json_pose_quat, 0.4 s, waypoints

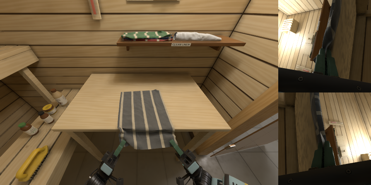R 394 -165 766, 66 61 44, -57 2 82, 2. L 393 78 765, 69 -55 47, 56 0 -83, 2. Base. Head 0 42. Camera 216 0 1261, 74 0 -67, 0 -100 0
{"right": {"position": [0.394, -0.165, 0.766], "rotation": [0.492, 0.107, 0.516, 0.693], "gripper": 0.002}, "left": {"position": [0.393, 0.078, 0.765], "rotation": [0.502, -0.137, 0.498, -0.694], "gripper": 0.002}, "base": [0.000, 0.000, 0.000], "head": [-0.002, 0.732]}

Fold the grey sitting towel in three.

{"right": {"position": [0.392, -0.162, 0.802], "rotation": [0.407, 0.135, 0.586, 0.687], "gripper": 0.000}, "left": {"position": [0.392, 0.087, 0.803], "rotation": [0.403, -0.146, 0.581, -0.691], "gripper": 0.000}, "head": [-0.004, 0.732]}
